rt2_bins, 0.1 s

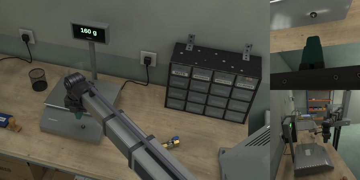R 587 -387 167, 0 0 -100, -100 -1 0, 0. Base. Camera 128 422 1166, 19 -70 -69, -96 -27 2

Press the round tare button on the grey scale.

0 128 128 120 128 128 128 255 128 128 128
